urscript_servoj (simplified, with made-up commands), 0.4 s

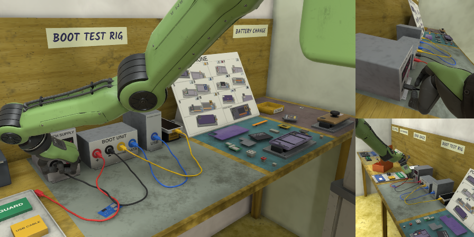R joints 22 36 48 -94 157, 369 -600 37, 15 -37 -92, -98 -18 -9, 5, tips 18 33 106, 18 61 108, 6 43 74, -10 40 66. Torso joints 810. Base. Camera 361 175 426, -38 -87 -32, -92 40 0
servoj([0.3799, 0.6298, 0.8311, -1.6411, 2.7391])
rq_move(243)
set_thumb([0.018, 0.033, 0.106])
set_index([0.018, 0.061, 0.108])
set_middle([0.006, 0.043, 0.074])
set_ring([-0.010, 0.040, 0.066])
set_torso([0.810])
set_base([0.000, 0.000, 0.0000])

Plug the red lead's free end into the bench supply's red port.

servoj([0.2513, 0.6488, 1.1517, -1.8642, 2.7214])
rq_move(235)
set_thumb([0.018, 0.031, 0.106])
set_index([0.018, 0.063, 0.108])
set_middle([0.006, 0.044, 0.074])
